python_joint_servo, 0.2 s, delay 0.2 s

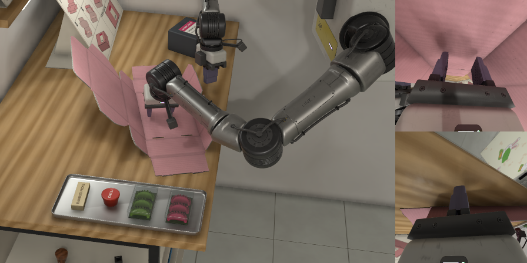R joints 88 32 -106 120 81 -69 64, 406 -69 38, -2 12 -99, -42 90 12, 0. L joints 58 28 -61 89 76 -80 -36, 569 82 33, 3 -44 -90, 100 6 0, 50. Torso joints 274. Base. Camera 665 1615 1123, -11 -79 -60, -99 10 5
right.servo_j([1.536, 0.553, -1.847, 2.088, 1.415, -1.210, 1.119])
right.gripper.move(0.000)
left.servo_j([1.009, 0.496, -1.059, 1.555, 1.331, -1.388, -0.624])
left.gripper.move(0.050)
torso.move(0.274)
base.move(0.000, 0.000, 0.000)

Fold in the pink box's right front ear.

right.servo_j([1.488, 0.633, -1.836, 2.093, 1.374, -1.198, 1.416])
